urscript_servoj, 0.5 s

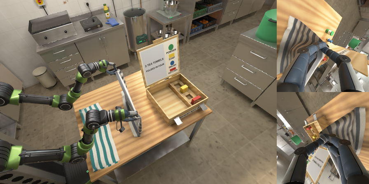R joints 11 38 113 -7 -68 -162, 738 -347 280, 70 -5 -71, -64 40 -66, 0, tips 0 -5 145, 12 6 147, -12 2 146. L joints -14 45 95 -23 -60 -155, 813 89 279, 69 -5 -72, 71 21 67, 0, tips 0 3 144, 12 0 145, -12 -7 148. Torso joints 497. Base. Camera 609 -722 952, 26 59 -76, 85 -52 -11
servoj([0.1870, 0.6562, 1.9712, -0.1277, -1.1822, -2.8252]) # right
rq_move(255) # right
set_thumb([0.000, -0.005, 0.145]) # right
set_index([0.012, 0.006, 0.147]) # right
set_middle([-0.012, 0.002, 0.146]) # right
servoj([-0.2521, 0.7935, 1.6594, -0.4047, -1.0407, -2.7080]) # left
rq_move(255) # left
set_thumb([0.000, 0.003, 0.144]) # left
set_index([0.012, 0.000, 0.145]) # left
set_middle([-0.012, -0.007, 0.148]) # left
set_torso([0.497])
set_base([0.000, 0.000, 0.0000])

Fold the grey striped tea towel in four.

servoj([0.1725, 0.6883, 1.7259, -0.1543, -1.0581, -2.8116]) # right
set_thumb([0.000, 0.013, 0.134]) # right
set_index([0.012, -0.012, 0.138]) # right
set_middle([-0.012, -0.012, 0.138]) # right
servoj([-0.2318, 0.8600, 1.3659, -0.4143, -0.9106, -2.6387]) # left
rq_move(254) # left
set_thumb([0.000, -0.015, 0.133]) # left
set_index([0.012, 0.013, 0.138]) # left
set_middle([-0.012, 0.012, 0.139]) # left
set_base([0.000, 0.000, -0.0003])
